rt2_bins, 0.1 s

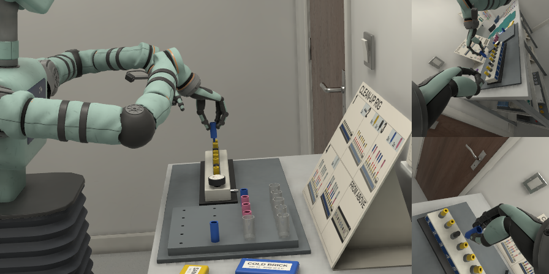R 538 65 148, 6 2 -100, 95 31 6, 10, tips 12 25 104, 21 48 106, 5 49 105. L 428 288 144, 16 -20 -97, -62 74 -26, 0, tips 28 -65 80, 24 -92 102, 5 -34 53. Base. Camera 549 -1659 576, -2 97 -26, 100 0 -7

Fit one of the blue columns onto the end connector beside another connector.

0 129 143 128 128 128 128 255 128 128 128 128 128 128 128 128 128 128 128 128 128 128 128 255 128 128 128 128 128 128 128 128 128 128 128 128
